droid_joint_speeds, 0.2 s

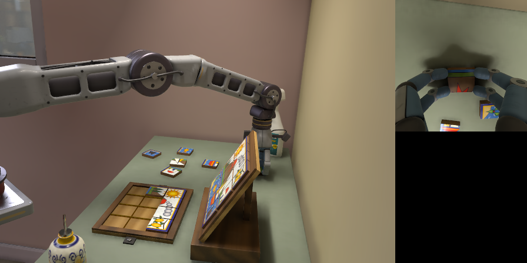R joints 20 77 31 0 72 119, 1040 -272 777, 0 0 -100, -75 -66 0, 43, tips 18 -29 131, 18 29 130, -18 29 130, -18 -28 130. Torso joints 371. Base. Camera 142 -841 1242, 69 65 -31, 69 -72 4

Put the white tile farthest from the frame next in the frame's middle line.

[0.00, -0.19, 0.26, 0.01, -0.09, -0.11, 0.78, 0.000, 0.000, 0.000, 0.000, -0.005, 0.000, 0.000, 0.000, 0.000, 0.000, 0.000, 0.000, 0.000, 0.000, 0.000, 0.00]
